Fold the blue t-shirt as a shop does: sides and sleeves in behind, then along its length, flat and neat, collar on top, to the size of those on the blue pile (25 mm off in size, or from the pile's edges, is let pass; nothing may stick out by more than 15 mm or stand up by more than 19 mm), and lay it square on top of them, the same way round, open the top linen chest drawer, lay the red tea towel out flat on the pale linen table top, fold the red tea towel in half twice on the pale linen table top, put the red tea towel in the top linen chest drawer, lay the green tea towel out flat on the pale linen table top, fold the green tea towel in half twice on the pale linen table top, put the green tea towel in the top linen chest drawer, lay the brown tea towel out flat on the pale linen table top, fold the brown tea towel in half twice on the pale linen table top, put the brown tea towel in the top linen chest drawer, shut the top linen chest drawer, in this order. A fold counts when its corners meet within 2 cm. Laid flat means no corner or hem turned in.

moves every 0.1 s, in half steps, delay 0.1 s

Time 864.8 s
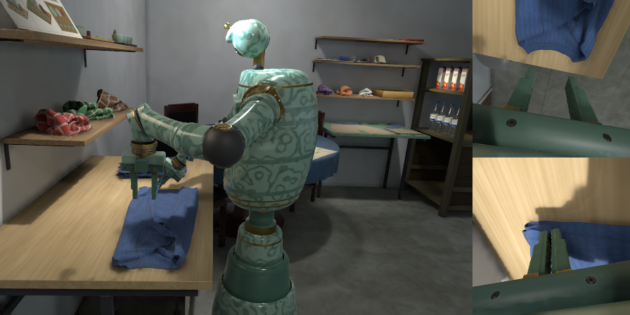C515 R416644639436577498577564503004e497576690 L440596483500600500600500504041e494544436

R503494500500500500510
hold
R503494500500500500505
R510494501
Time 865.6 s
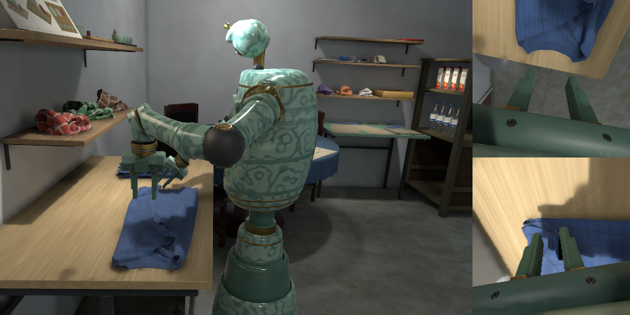C515 R421641639436577497577564503027e500573693 L440596483500600500600500504041e494544436

R530476501501500482503
R525464499501500476500
R523458499501500476500
R517452500501500473500
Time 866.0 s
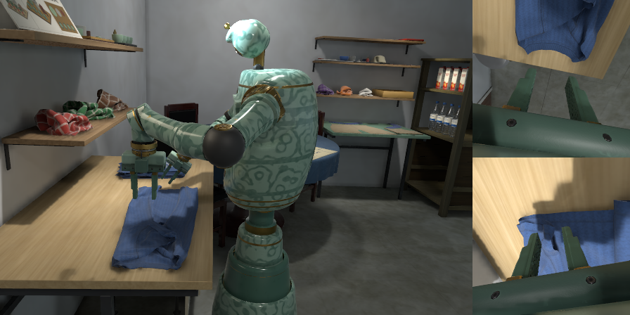C515 R426634639448586498586552503030e498568695 L440596483500600500600500504041e494544436

R514452500502500472504
R510450498501498470500
R510446496501498470500
R511442494501500470500
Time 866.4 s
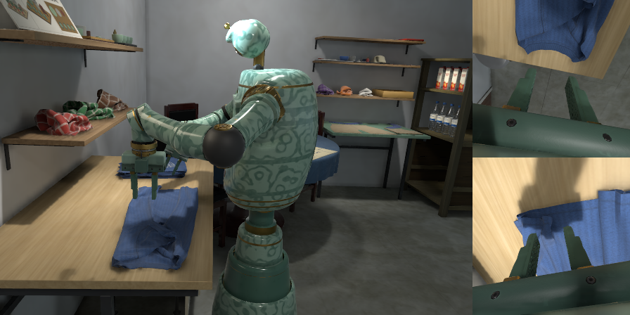C515 R429624639467594499594533503034e492563696 L440596483500600500600500504041e494544436

R511438491501500470504
R510436490501500470500
R510432490501498470500
R510430490501498470500
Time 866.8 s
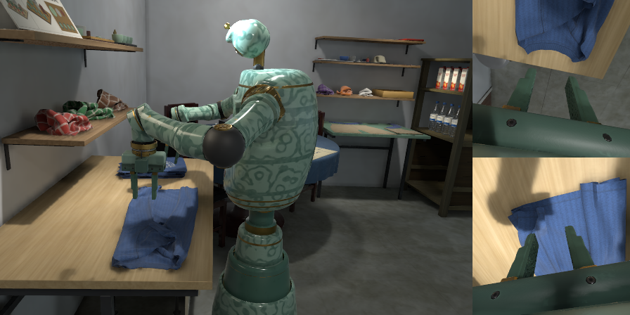C515 R431610637487599499599513504038e483558694 L440596483500600500600500504041e494544436

R507432490502500472500
R504454493502500483500
R501482496501500493503
hold
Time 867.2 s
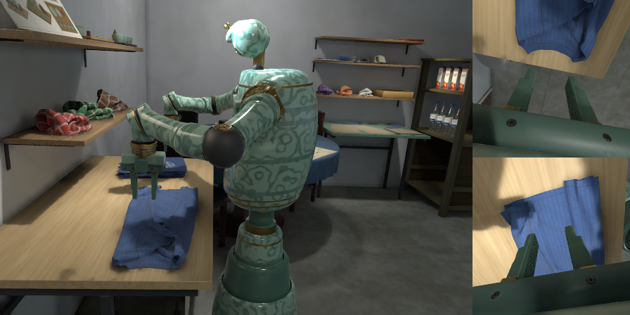C515 R432601636500600500600500504041e477554692 L440596483500600500600500504041e494544436

hold
R500498500
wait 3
B500501499
B498504497
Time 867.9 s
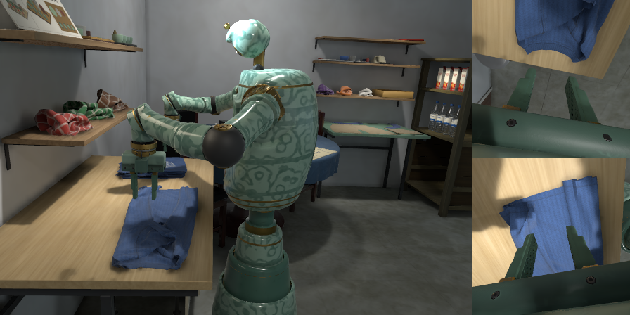C515 R432601636500600500600500504041e476554692 L440596483500600500600500504041e494544435

B497507493
B495511489
B493516486
B492520482
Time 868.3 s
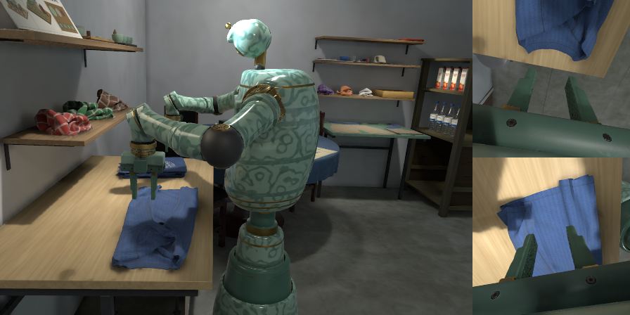C515 R435601634500600500600500501041e482554689 L440596482500600500600500501041e492544432

B490524478
B488527475
B487531472
B487534470
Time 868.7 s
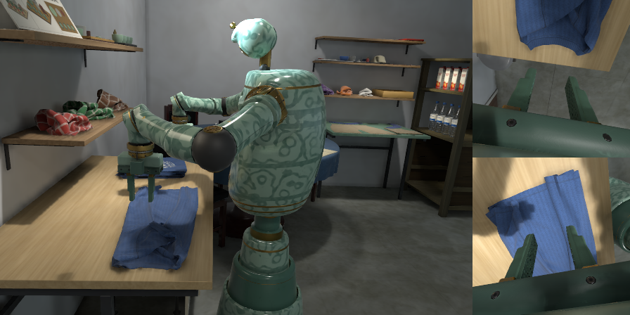C515 R445601630500600500600500494041e496554681 L439596478500600500600500494041e488544424

B485537467
B484540464
B483543461
B482545460
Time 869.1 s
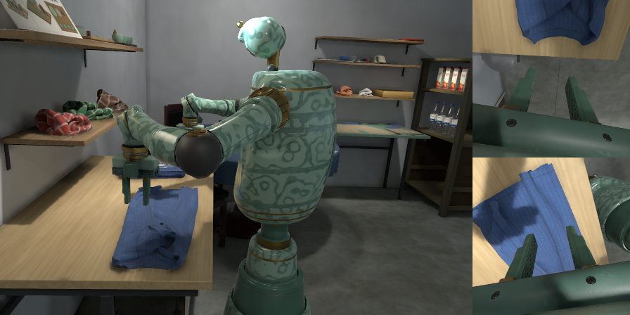C515 R458601623500600500599500484041e515554667 L437596472500600500599500484041e479544413

B482546459
B482547457
B481548457
B480549456
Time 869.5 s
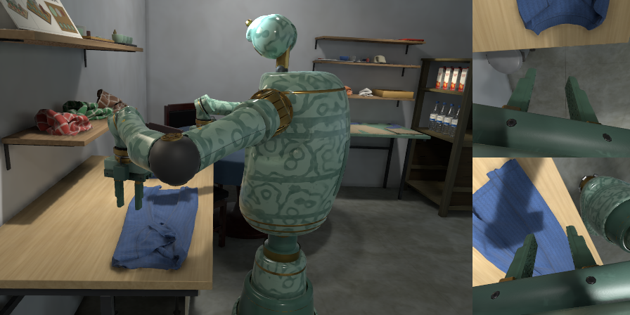C515 R473601611500600500596500472041e535554649 L433596464500600500596500472041e468544400

B480550455
B481549456
B481549456
B481548457
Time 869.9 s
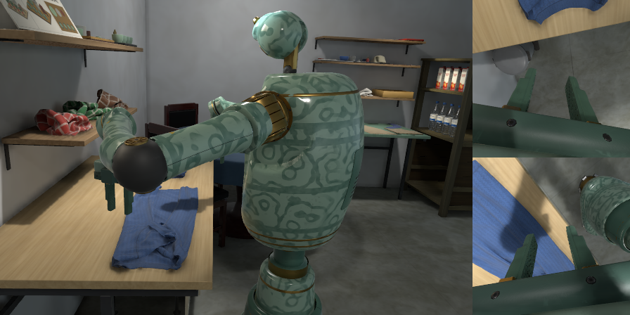C515 R487601598500600500592500460041e554554627 L429596457500600500592500460041e455544389

B482547458
B482546459
B483543461
B483541463
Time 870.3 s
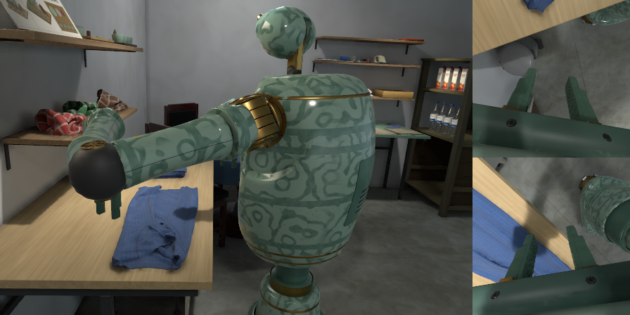C515 R499601583500600500586500449041e569554604 L424596450500600500586500449041e442544380

R501500501 B484539465
B486536467
B487533470
B488529474
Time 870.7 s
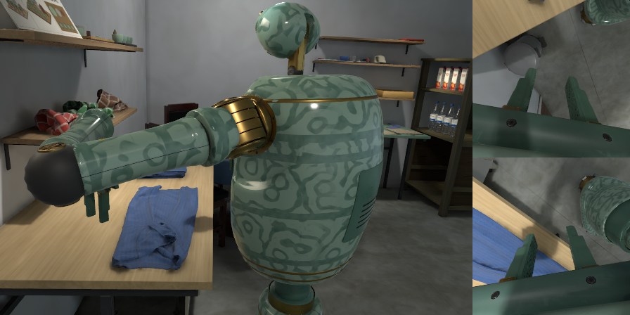C515 R508601570500600500580500441041e578554585 L419596446500600500580500440041e430544375

B489526477
B491523480
B492519483
B494514487
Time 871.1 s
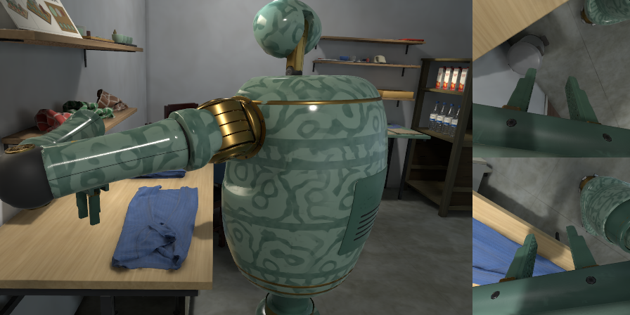C515 R512601561500600500576500435041e583554572 L415596443500600500576500435041e422544371

B496510491
B497506494
hold
hold
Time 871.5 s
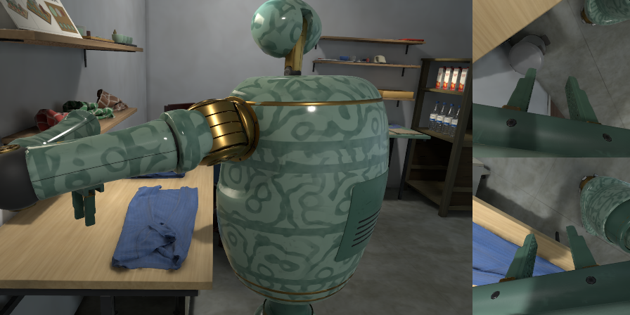C515 R514601558500600500575500433041e585554568 L414596442500600500575500433041e420544371

hold
hold
hold
R475502465500490500500 L502512524500486500497
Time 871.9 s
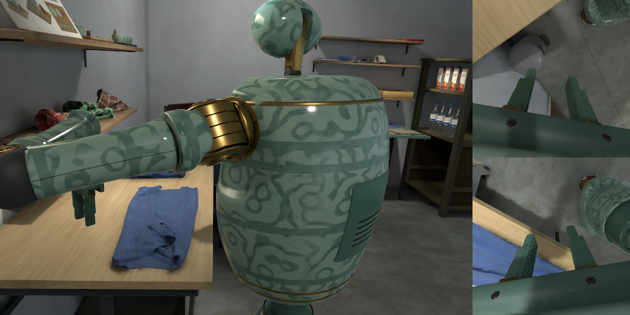C515 R514601558500600500575500433041e585554568 L414596442500600500575500433041e420544371

R447504433500480500503 L501524548500472500500
R434508421500476500500 L499532559500466500500
R436510422500478500504 L502532559500464500497
R443512424500478500500 L503530558500464500500
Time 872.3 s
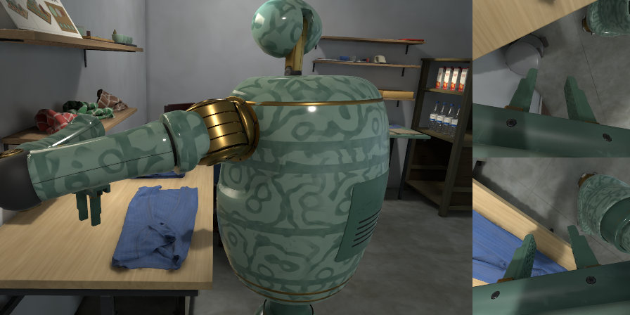C515 R503602545500600500583500444045e568558568 L414601452501600500586499449035e417549382

R446512426500476500500e417528482 L503528558501464501500
R444516428500476500500 L504530559501464501500
R444518431499476501504 L502530559501466501497
R449518435499478501500 L503530558500466500500
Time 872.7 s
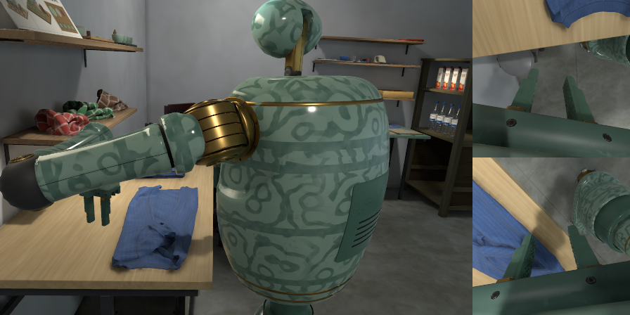C515 R491606530501600500591499459049e551563563 L415608465500600500596500474032e415554394

R452520435500478503500 L503528558500464500500
R452520438500476503500e440528459 L503528558501464501500
R455522440500476500503e444530455 L503528555501468501500
R456524442500480500500e448528453 L502518535501480501500
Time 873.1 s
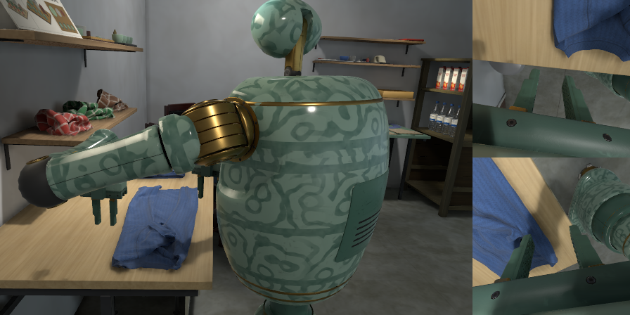C515 R480610516500600500597500476052e537569555 L415614477500600500600500499032e416558407

R459526444500482503500e454528453
R459530444500482503500e461530452
R462534447499482501503e466530449
R462538450499482501500e469532446
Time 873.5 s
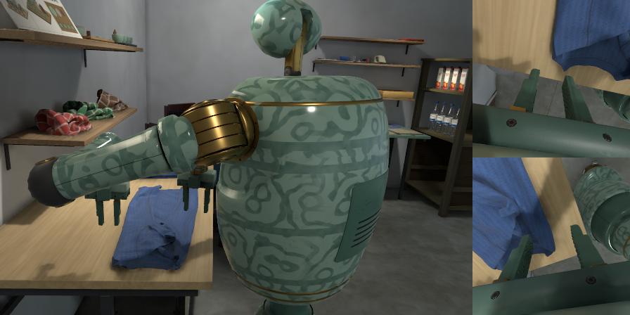C515 R471616504500600500599500489055e528574544 L415616480500600500600500505032e416558408

R463540454499484501500e475532445
R465544456501484501500e479530444
R471540461501484501500
R484526474
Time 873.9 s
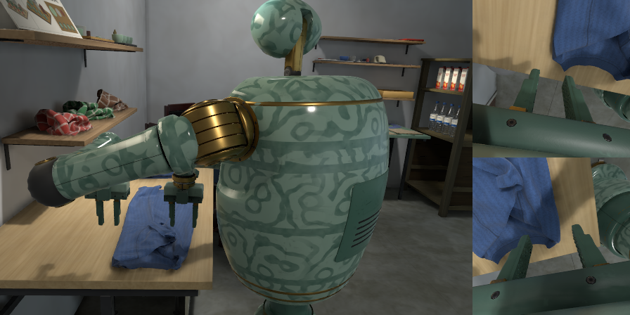C515 R464625495501600500600499502055e523580533 L415616480500600500600500505032e416558408

R494510492500496503500
hold
hold
hold
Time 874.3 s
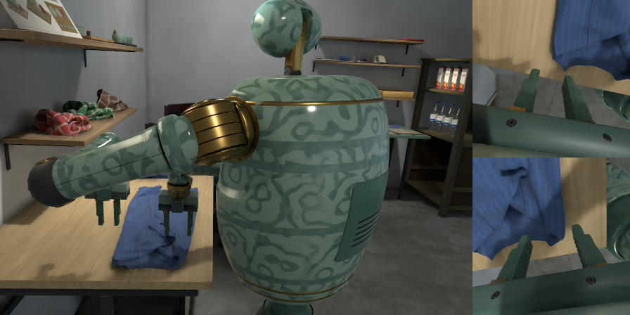C515 R462627493500600501600500505055e522581531 L415616480500600500600500505032e416558408

hold
R497530500500500500493
R494562500500500500484
R494568500
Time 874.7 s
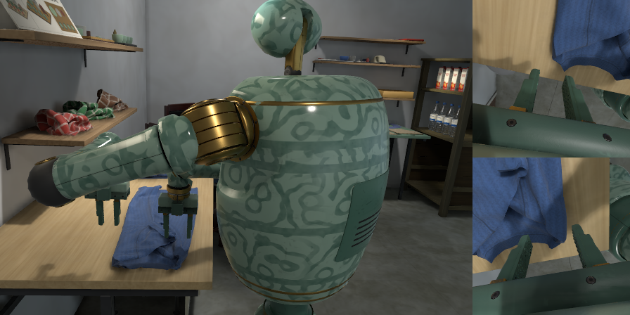C515 R462634492500600500600500505039e524583529 L415616480500600500600500505032e416558408

R496554502
R497540500
R500532500
R501524499
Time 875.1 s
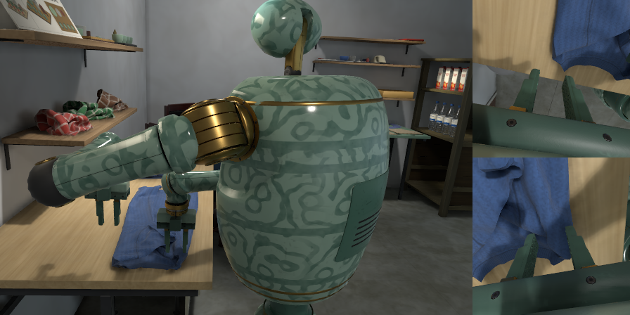C515 R461643493500600501600500505039e525586526 L415616480500600500600500505032e416558408

R501520499
R500514500
R500508500
R500504500
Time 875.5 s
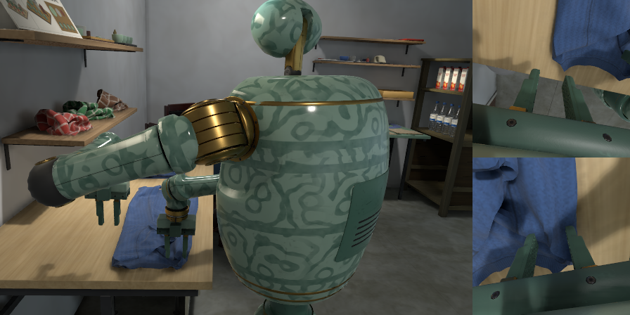C515 R461647493500600500600500505039e525587525 L415616480500600500600500505032e416558408

hold
hold
R501498499
R501498499500500500496
hold
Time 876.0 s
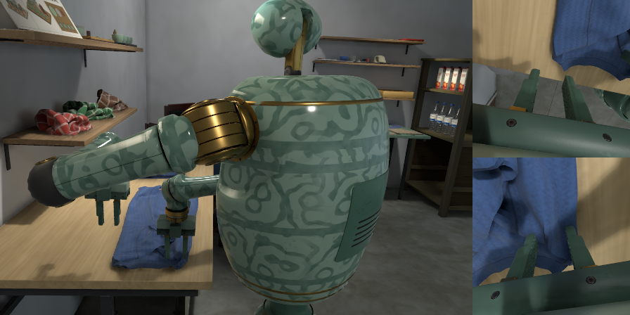C515 R461647493500600500600500505035e525587525 L415616480500600500600500505032e416558408

R500500500500500500497
R500500500500500500490
hold
R500498500500500500505
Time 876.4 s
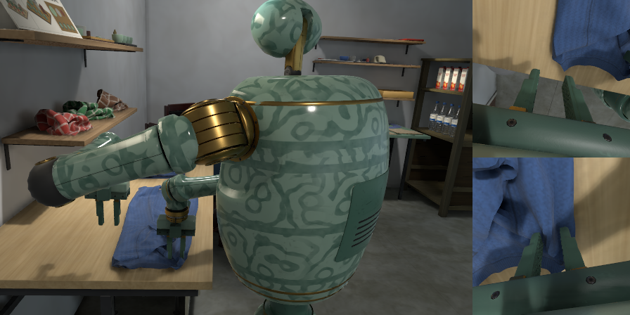C515 R461647493500600500600500505025e525587525 L415616480500600500600500505032e416558408

hold
hold
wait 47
R501500499499500501495
hold
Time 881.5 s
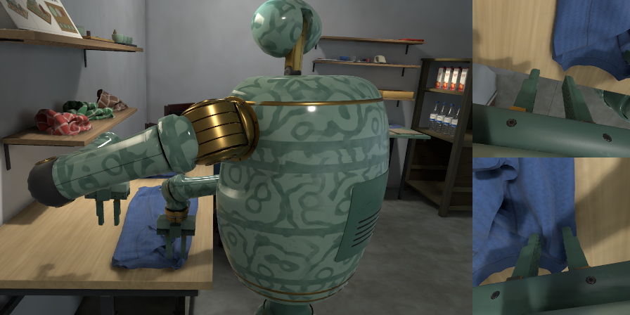C515 R461647493500600500600500505025e525587525 L415616480500600500600500505032e416558408

R501500499500500500500
R500498500
hold
hold
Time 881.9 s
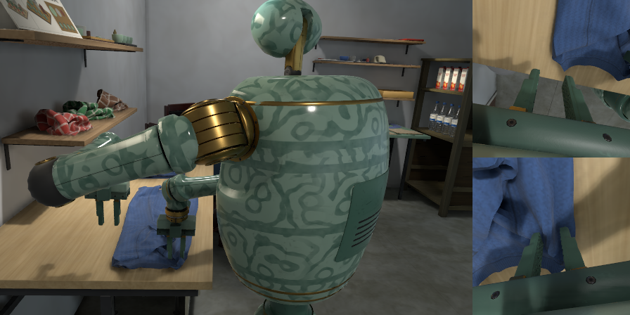C515 R461647493500600500600500505025e525587525 L415616480500600500600500505032e416558408

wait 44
R501500499500500500495
hold
hold
hold
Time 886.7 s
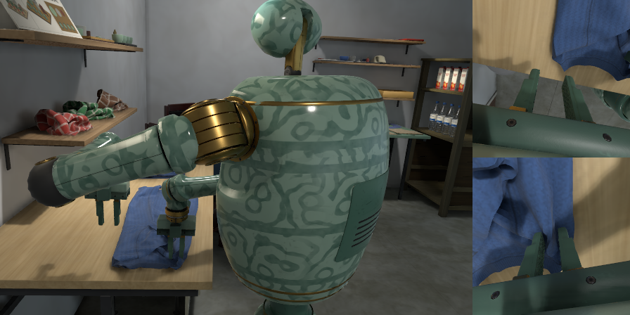C515 R461647492500600500600500505020e525587525 L415616480500600500600500505032e416558408

R500500500500500500495
hold
hold
R501498501500500500495
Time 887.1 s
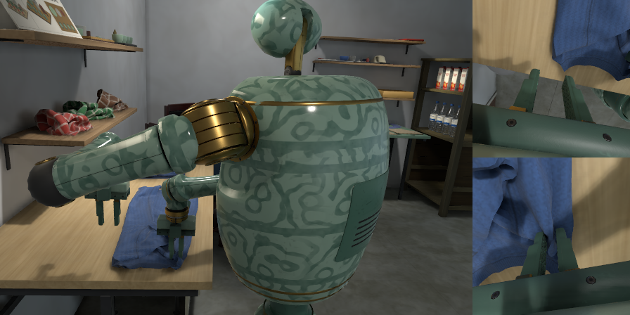C515 R461647492500600500600500505015e525587525 L415616480500600500600500505032e416558408

hold
hold
R501500499500500500495
R501500499500500500495
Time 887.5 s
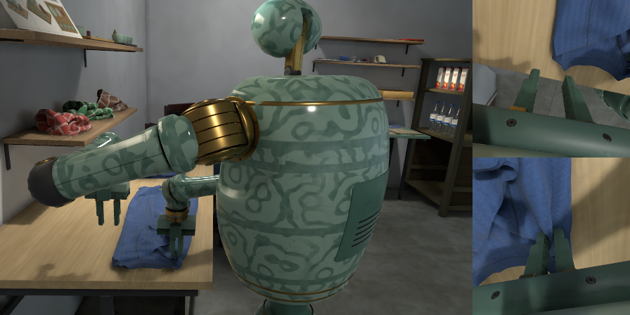C515 R461647493500600500600500505004e526587525 L415616480500600500600500505032e416558408

hold
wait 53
R504492498500500506500 L503518506500500500503
R510484498499500513500 L506536511500500500507
R514486500499500516500 L507544513
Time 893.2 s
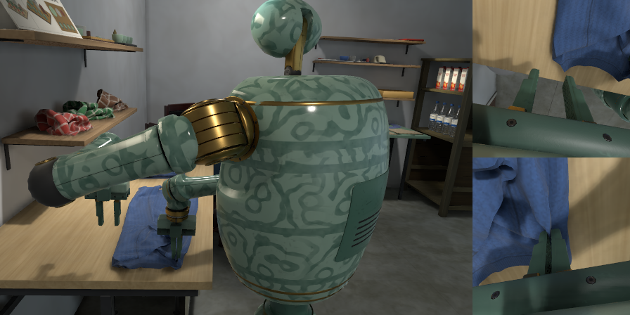C515 R462646492497600500600503505004e528588527 L415619481500600500600500505039e417560409

R516490498500500514500 L506542511500500500505
R517494497500500514500 L504540510
R517496497499502516500 L503538508500500500504
R518498498499500516500 L504538507
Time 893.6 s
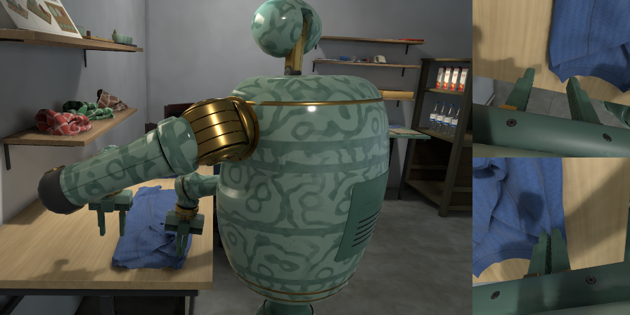C515 R465644492486599500599514505004e535591531 L416628483500600500600500505048e420565412

R520500499499500516500 L504536504
R518500498499500516500 L503534503
R518500498499500516500 L503532503
R516502498499500516500 L503532500
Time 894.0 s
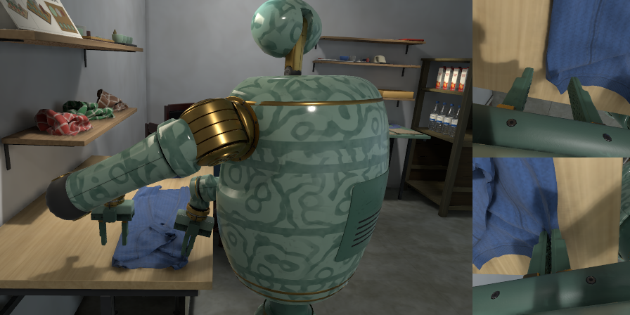C515 R469644492475597499597525505004e543593534 L417636484500600499600500505048e422569414

R513502498499500513500 L503530503
R513502498499500513500 L501530501
R511504500500500514500 L501528501
R511506500499500516500 L503526500
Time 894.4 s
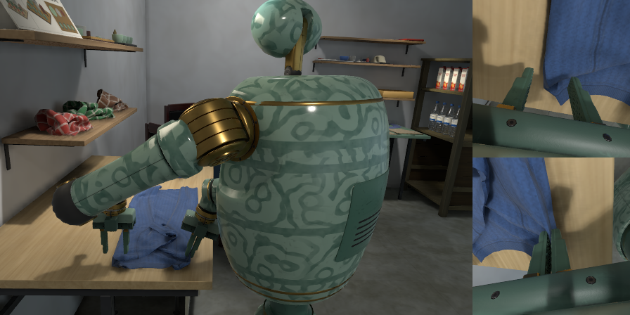C515 R471645492465594498594535505004e550594535 L417642485500600499600500505048e424572415

R510506498499500513500 L503524500
R507504498500500508500 L501516499
hold
R500498500499500501500
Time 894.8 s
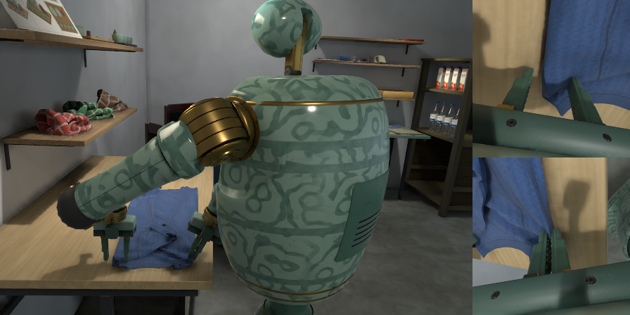C515 R473646492458591498591542505004e554595536 L418647485500600500600500505048e425574415

hold
hold
R501500499
hold
L500500500500500500490
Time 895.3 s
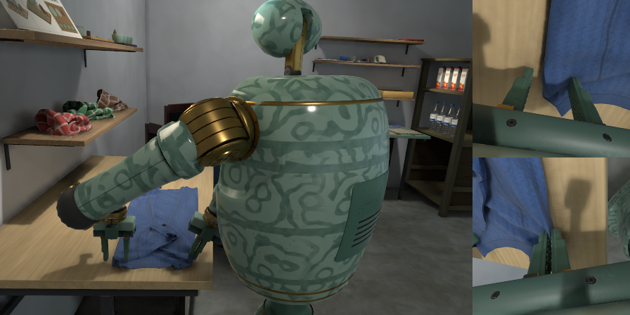C515 R473646491458591498590542504004e554595536 L418647485500600500600500505048e425573415

L497504500
L497504500500500500485
L496502499
L494500500501500501491
